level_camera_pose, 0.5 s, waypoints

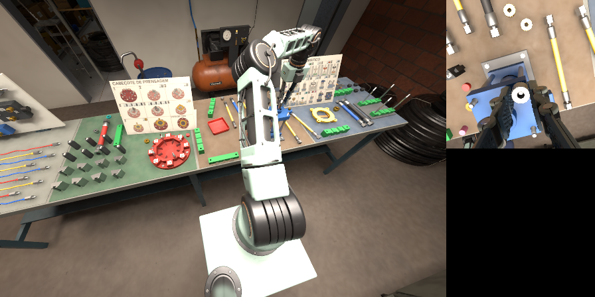R 313 492 655, 0 100 0, 97 0 23, 23. Base. Camera 701, 0 82 58, 100 0 0
R578623414500600500597500523023 B500500500

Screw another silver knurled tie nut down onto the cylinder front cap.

R578623414500600500515500599039
